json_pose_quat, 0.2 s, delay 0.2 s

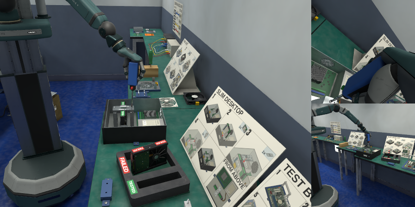R 608 508 251, 17 -5 -98, 59 81 6, 35, tips 8 17 123, 18 67 126, 3 69 126. Base. Camera 1580 168 661, -80 37 -47, 41 91 2
{"arm": {"position": [0.608, 0.508, 0.251], "rotation": [0.090, 0.311, 0.946, 0.005], "gripper": 0.035, "thumb": [0.008, 0.017, 0.123], "index": [0.018, 0.067, 0.126], "middle": [0.003, 0.069, 0.126]}, "base": [0.000, 0.000, 0.000]}

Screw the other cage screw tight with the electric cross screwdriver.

{"arm": {"position": [0.613, 0.501, 0.269], "rotation": [0.075, 0.336, 0.939, 0.004], "gripper": 0.020, "thumb": [0.011, 0.058, 0.110], "index": [0.020, 0.037, 0.113], "middle": [0.005, 0.052, 0.119]}}
